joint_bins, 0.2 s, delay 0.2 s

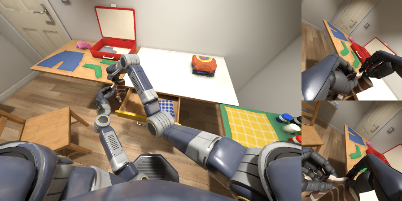R joints -42 61 14 53 8 -68 -27, 577 230 907, 11 17 -98, 54 82 21, 0, tips 14 37 124, 22 50 126, 8 53 126, -13 47 122, -27 49 109. L joints 83 -31 -55 115 35 -27 23, 520 234 892, 88 -43 -18, -44 -90 0, 5, tips 15 -35 124, 21 -56 126, 4 -55 126, -13 -49 122, -28 -51 110. Torso joints 500. Base. Head 0 54. Camera 106 1 1351, 58 0 -81, 0 -100 0

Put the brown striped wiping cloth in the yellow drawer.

128 128 128 128 128 128 128 0 128 128 128 128 128 128 128 128 128 128 128 128 128 128 128 124 127 133 130 131 128 126 5 128 128 128 128 128 128 128 128 128 128 128 128 128 128 128 128 128 128 128 128 128
